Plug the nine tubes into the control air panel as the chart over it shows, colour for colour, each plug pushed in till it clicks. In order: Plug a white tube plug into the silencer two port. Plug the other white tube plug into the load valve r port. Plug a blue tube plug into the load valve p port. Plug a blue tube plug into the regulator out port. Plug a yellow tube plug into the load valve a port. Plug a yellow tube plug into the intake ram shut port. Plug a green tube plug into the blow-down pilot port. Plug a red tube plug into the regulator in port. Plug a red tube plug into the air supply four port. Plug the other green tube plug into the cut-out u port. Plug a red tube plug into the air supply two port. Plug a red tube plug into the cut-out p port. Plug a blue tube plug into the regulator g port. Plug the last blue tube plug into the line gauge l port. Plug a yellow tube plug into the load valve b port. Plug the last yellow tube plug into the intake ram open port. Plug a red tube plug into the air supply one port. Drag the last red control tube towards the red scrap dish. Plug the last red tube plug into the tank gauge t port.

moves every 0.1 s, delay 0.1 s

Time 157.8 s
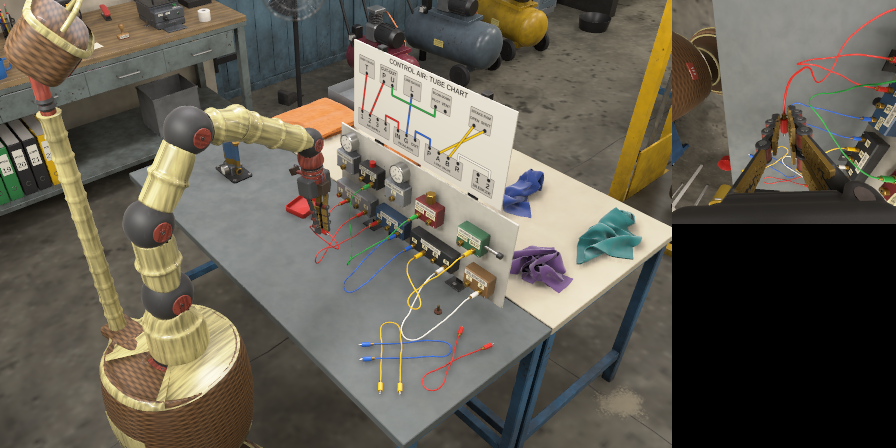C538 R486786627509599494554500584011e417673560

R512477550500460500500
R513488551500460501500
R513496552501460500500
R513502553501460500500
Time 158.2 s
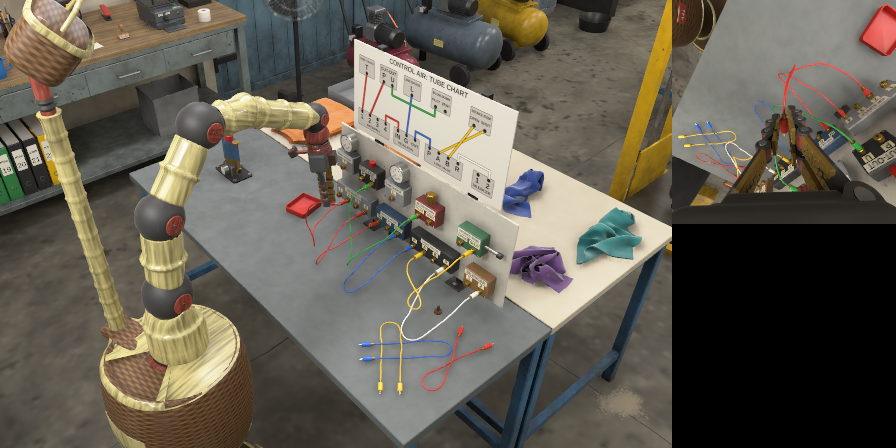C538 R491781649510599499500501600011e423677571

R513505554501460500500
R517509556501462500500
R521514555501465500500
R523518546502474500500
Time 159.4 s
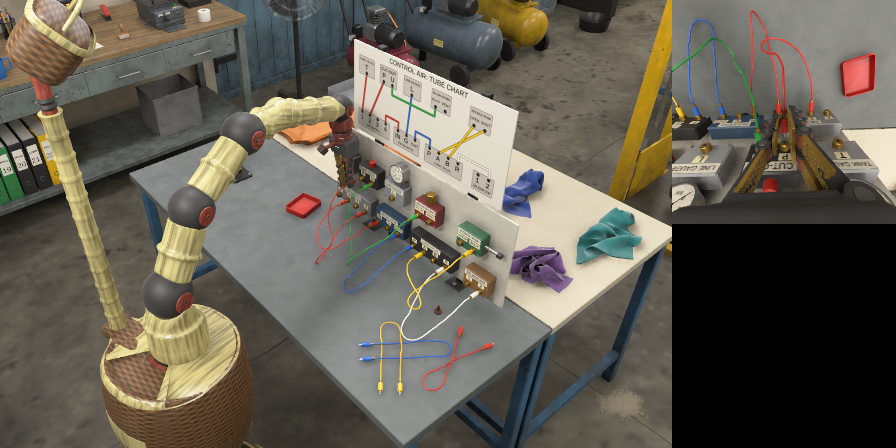C538 R506791683509599506437501577011e439697596

hold
R500499497
hold
R500498497
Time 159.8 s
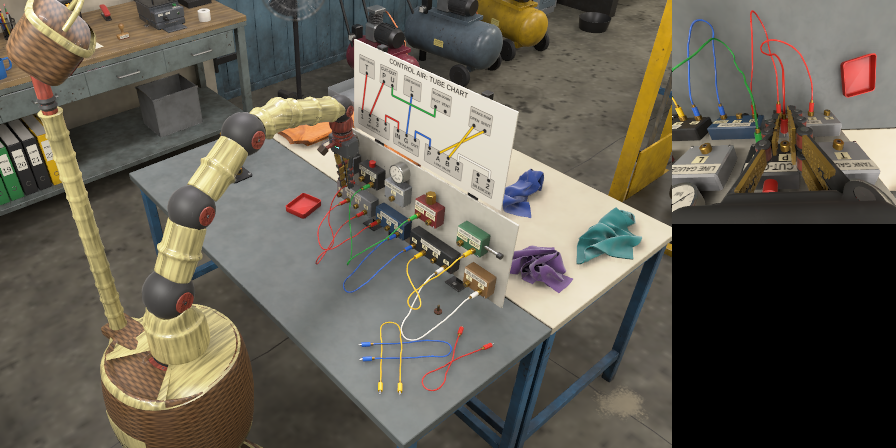C538 R506791683508599506437501577011e439697596

hold
hold
hold
R501498499
R503498501
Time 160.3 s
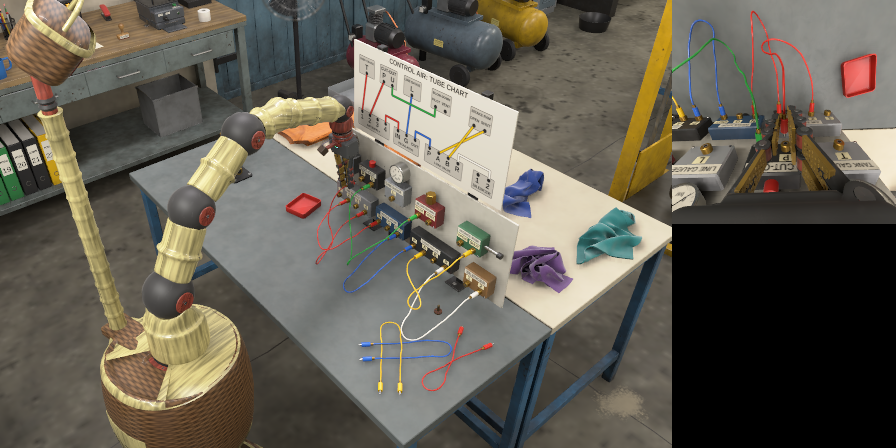C538 R506791683508599506437501577011e440697596

R504498502
R504498502
R505498502
R505497502
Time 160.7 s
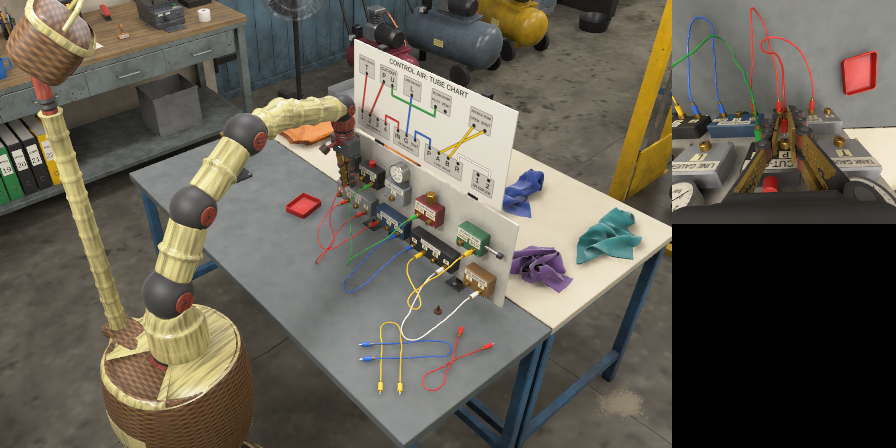C538 R508791684508599506437501577011e441698597

R504498502
R504499503
R505498503
R505497502
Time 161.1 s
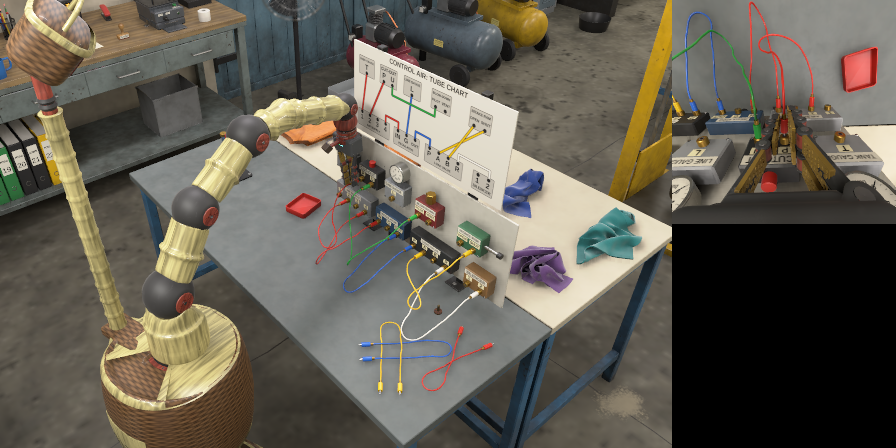C538 R510791686508600506437501577011e442700599

R506497502
R507497503
R508497504
R508497505
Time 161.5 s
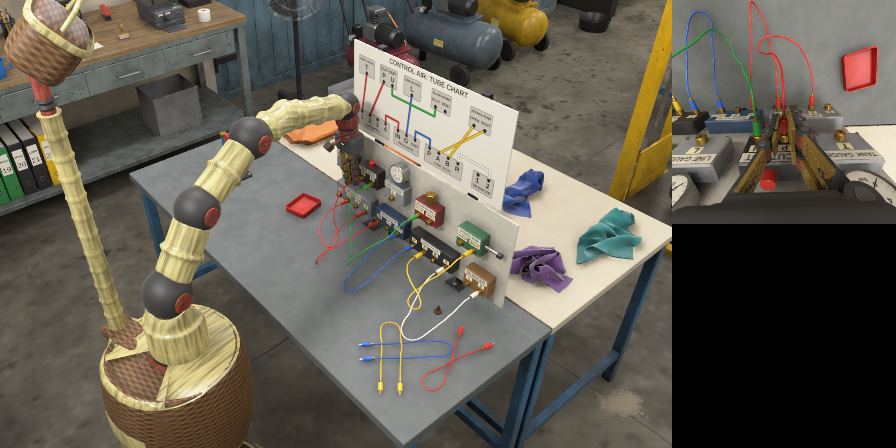C538 R511791687507600505436501577011e444703601

hold
hold
R502497500
R500497498
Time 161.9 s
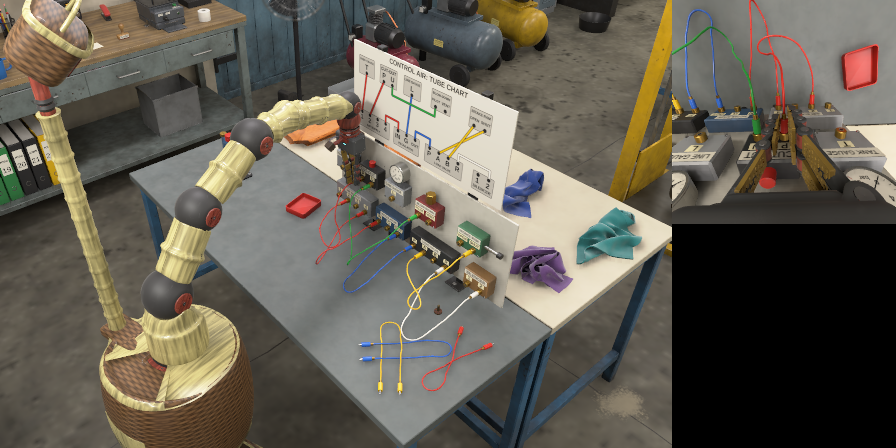C538 R511791687507600505436501577011e444703601

R500497497
hold
R500497498
hold
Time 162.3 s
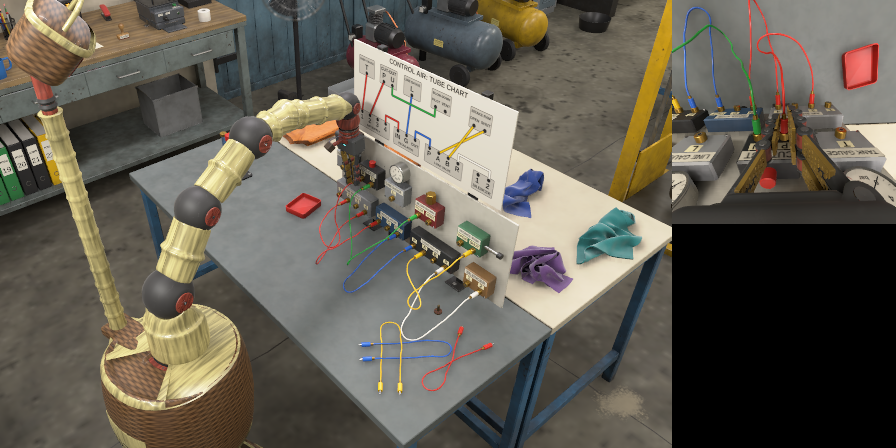C538 R511791687508599506436501577011e443702600

R500497498501500500515
hold
hold
hold
hold
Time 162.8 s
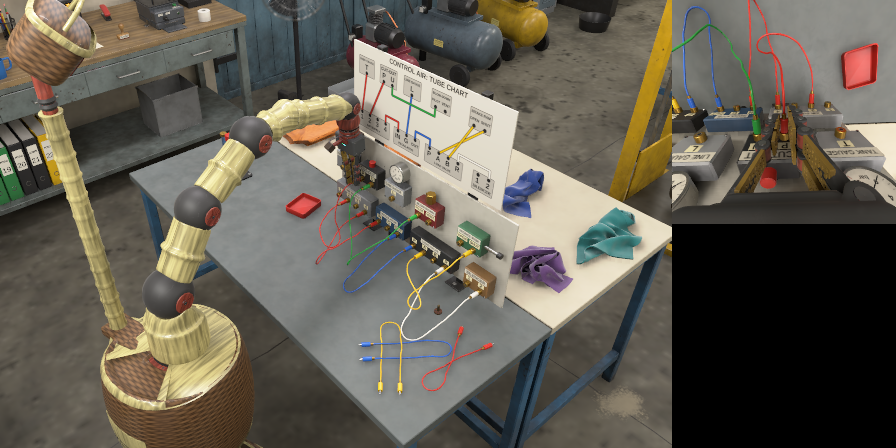C538 R511791687508599507436500577017e443701599

hold
R499498497
R494492493
R486486487
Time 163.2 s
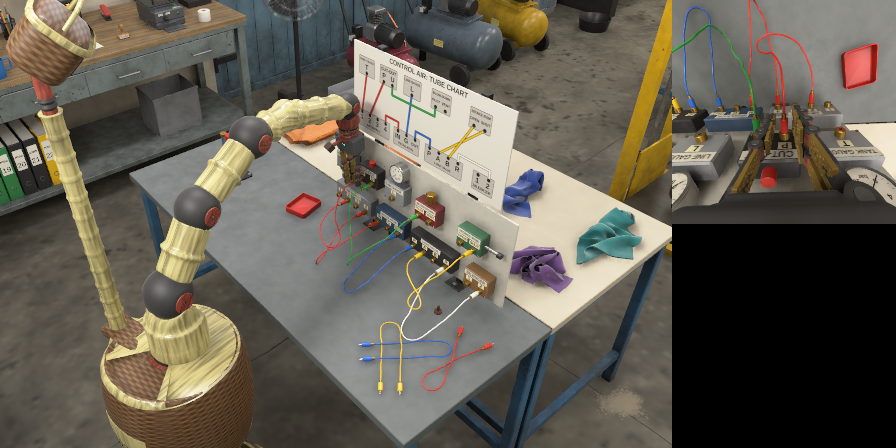C538 R511791687508599507436500577026e442700599

R473480477
R462481466
R457486457500497500500
R460494450499492500500
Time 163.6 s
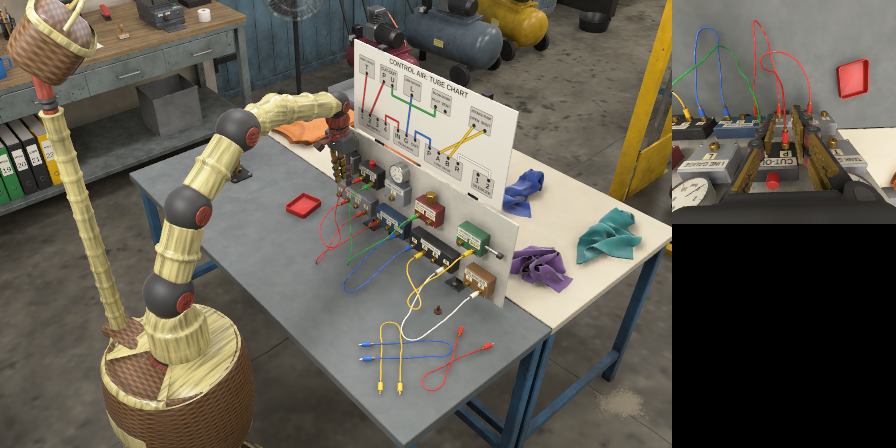C538 R497784674509599508435500576026e431686586

R476504443499482501500
R493512439499473501500
R508518437499466501500
R515520438499463501500
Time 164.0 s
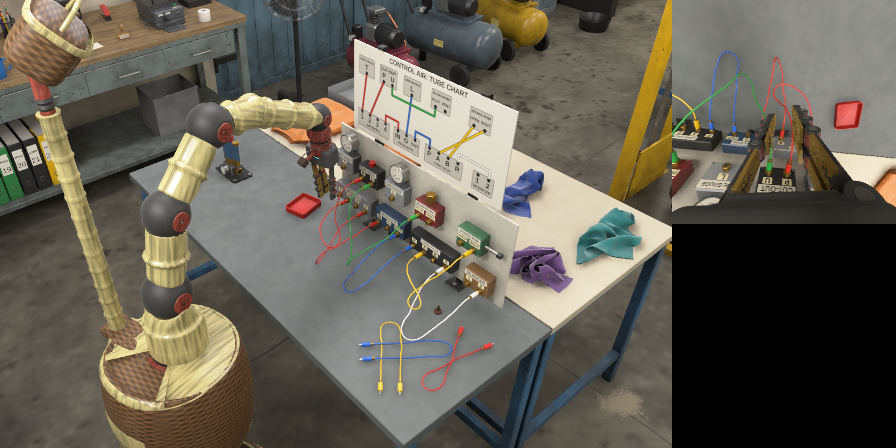C538 R491787654507599510417500556026e424678570

R518520439499462501500
R518520439499462500500
R518520439498462500500
R518519439499461499500
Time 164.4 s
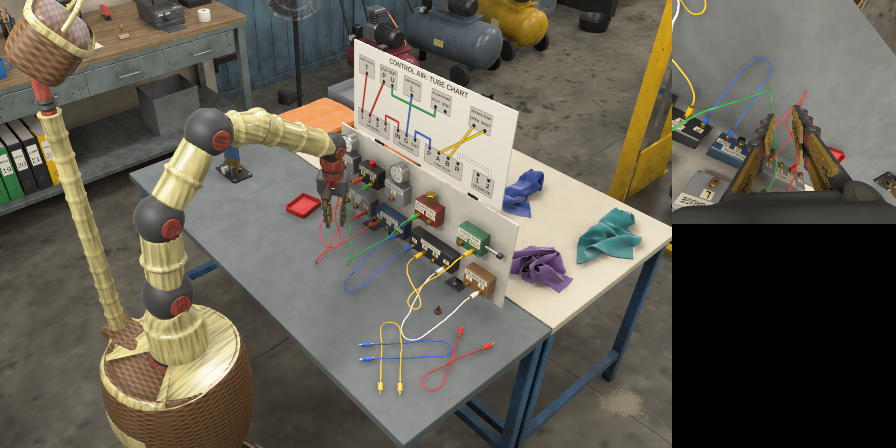C538 R498796629500599511400500505026e427677561

R518520440499461499500
R518520440499462499500
R517520440498462500500
R518520440499461500500
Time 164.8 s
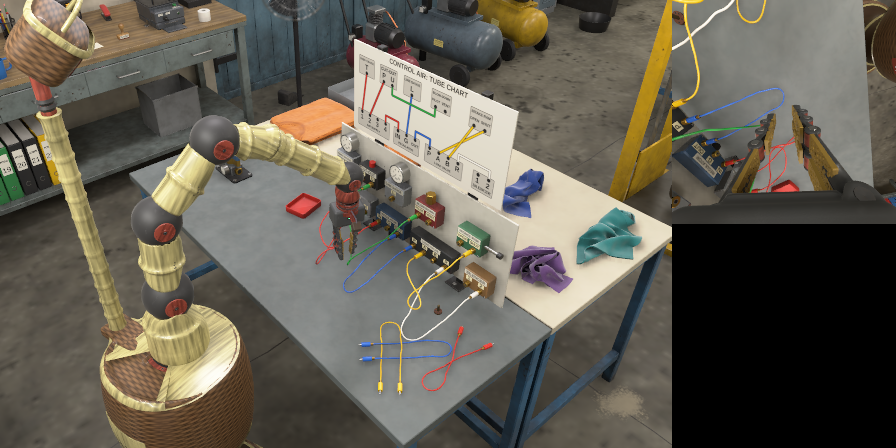C538 R505805604495599510412500453026e433678554

R518520440499461499500
R518521440499462499500
R518521440499462499500
R518522442499462499500
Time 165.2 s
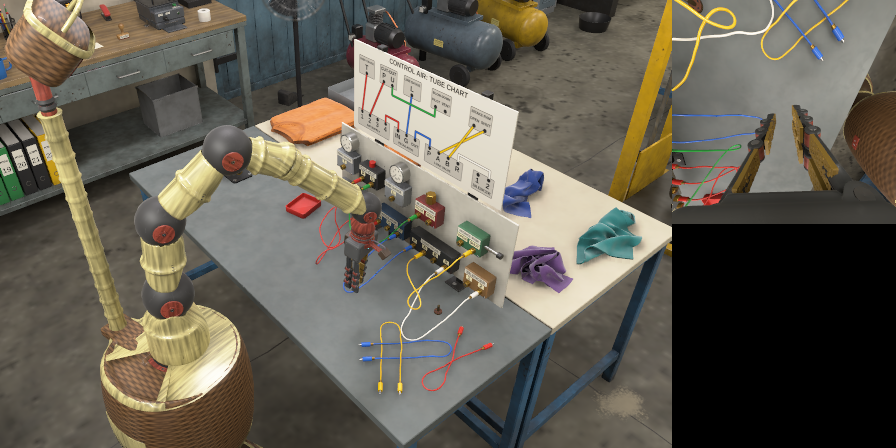C538 R513814580491599507449501414026e441682548

R516528446498464499500
R514533453498469499500
R509537467499479499500
R506535481499488499500
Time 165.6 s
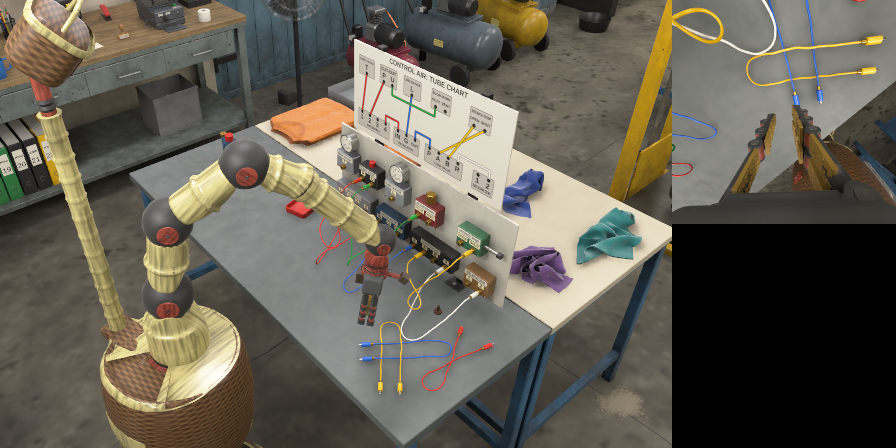C538 R520826559489599502494501400026e451689543

R501528493
R500517499499498499500
R499507501
hold
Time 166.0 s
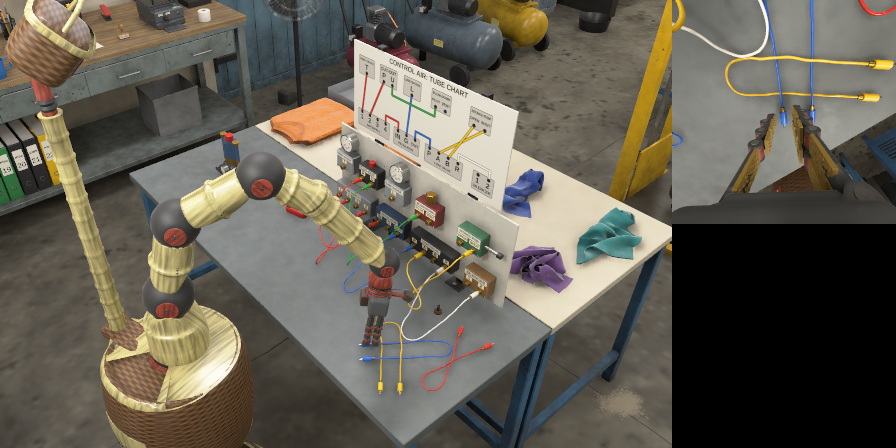C538 R521837556489599500501500400026e456693543

hold
hold
hold
hold
R498498501
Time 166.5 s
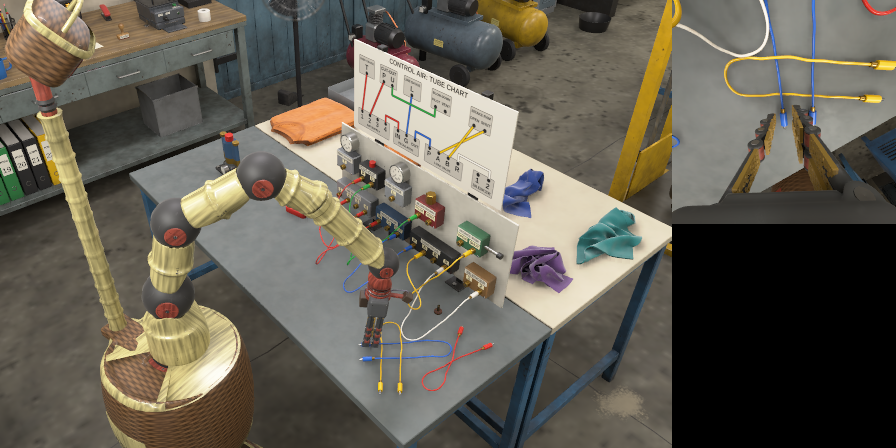C538 R521837556490599500501500400026e456693544

hold
hold
hold
R499499500
R500501500
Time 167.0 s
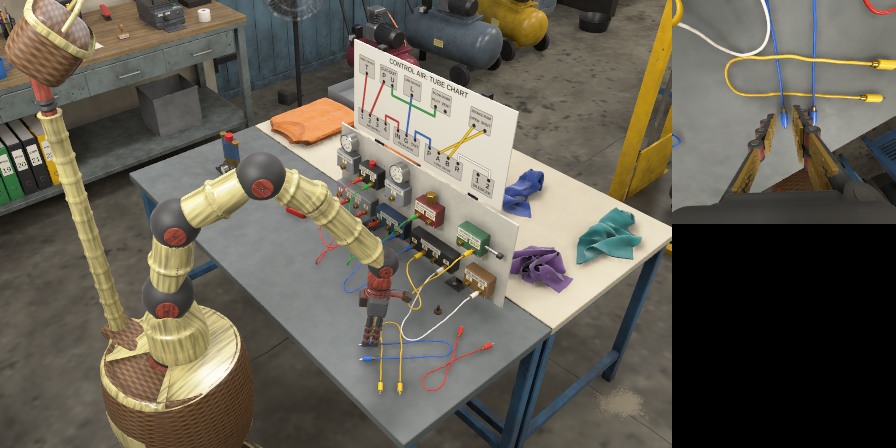C538 R521837556490599500501500400026e456693544

R500503500
R500504500
R499504499
R498504499
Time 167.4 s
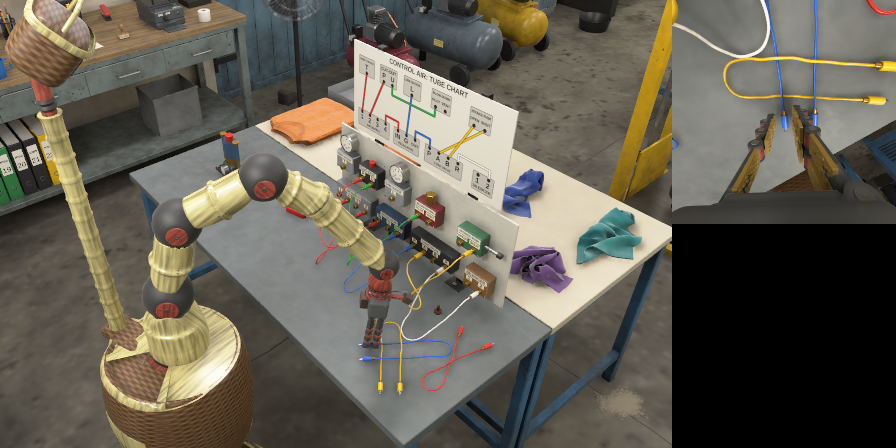C538 R521839556490599500501500400026e457694544

R498504500
R499505500
R499505500
R499504500
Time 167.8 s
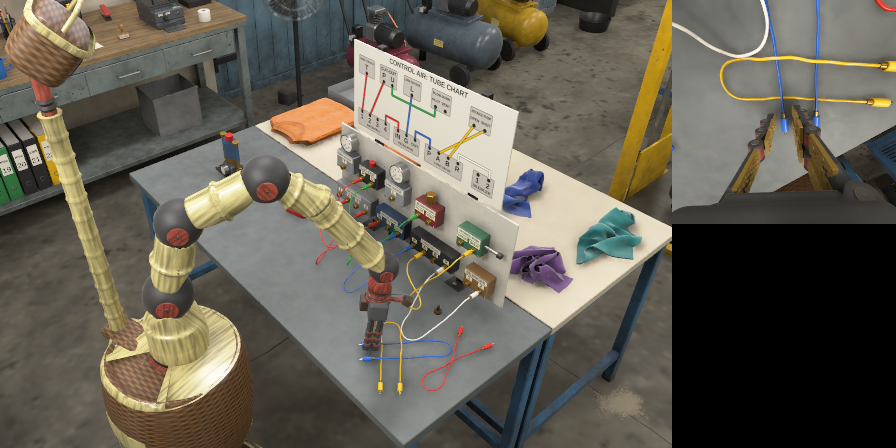C538 R521842556489599500501500400026e459696544

R499501500
R499498500
hold
hold
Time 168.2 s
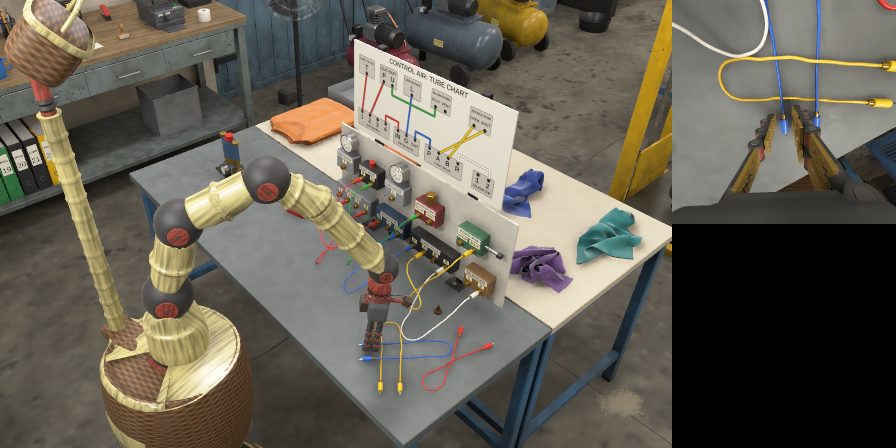C538 R521842556490599500501500400026e459696544

hold
hold
hold
R499499500500500500474
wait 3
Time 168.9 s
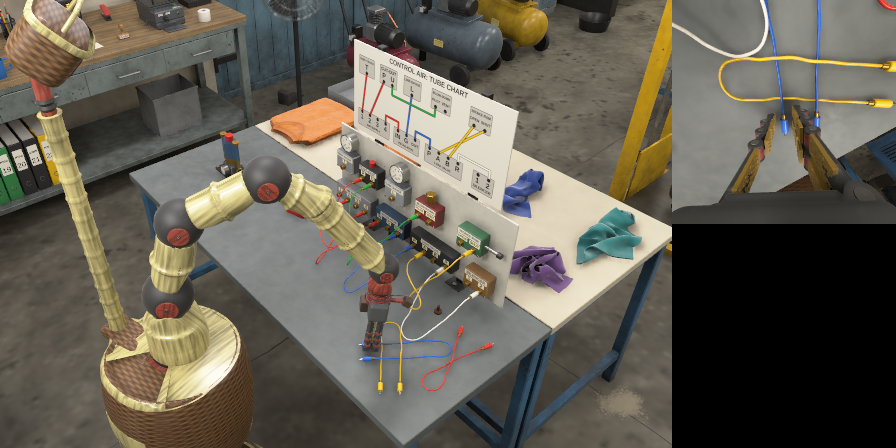C538 R521842556489599500501500400023e459696544

hold
hold
hold
hold
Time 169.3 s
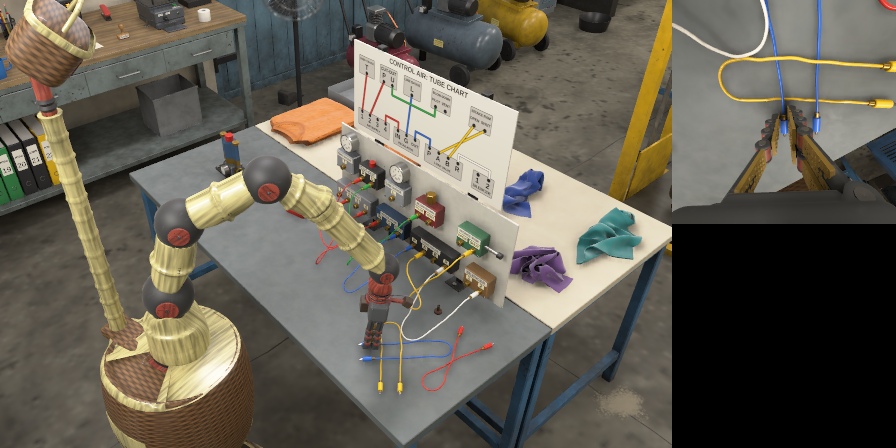C538 R521842556489599500501500400012e459696544

hold
R498498499
hold
hold
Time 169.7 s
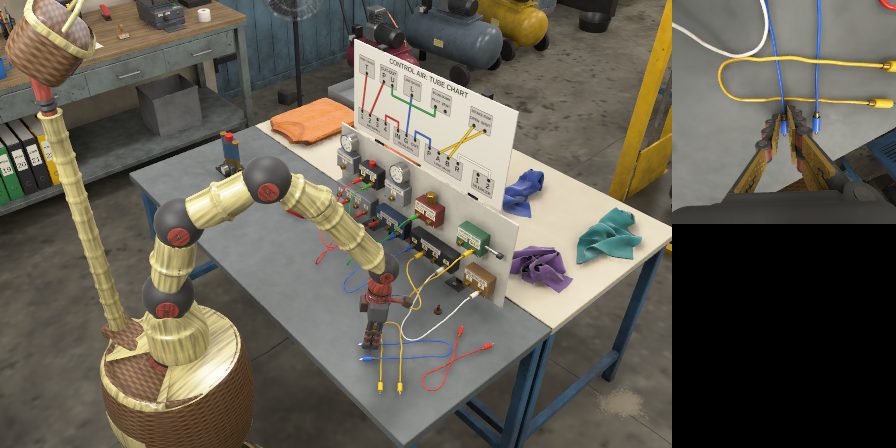C538 R521842556489599500501500400011e459696544

hold
R496489502500501500500
R490480506500502500500
R476475517500506499500
R460477528500509500500
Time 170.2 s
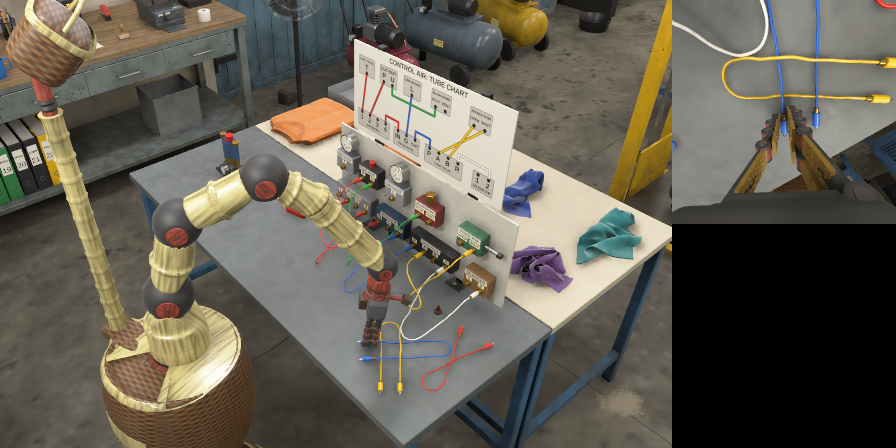C538 R519838558490599500499500400011e453691545

R449482536500512500500
R445487540500513501500
R444490540501513501500
R444491540501513501500
